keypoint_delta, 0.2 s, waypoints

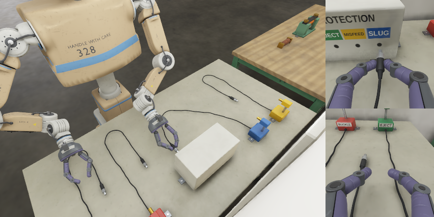R -347 725 285, 52 42 -75, -82 0 -57, 28, tips 0 -22 146, 0 22 146. L 16 715 412, 56 43 -71, -78 1 -62, 8, tips 0 14 146, 0 -11 146. Base. Camera 775, -3 75 66, 100 4 0

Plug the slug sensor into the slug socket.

R500500500504500502496500497t500500500i500500501 L502499496507501507494501496t500483492i500526486 B500500500
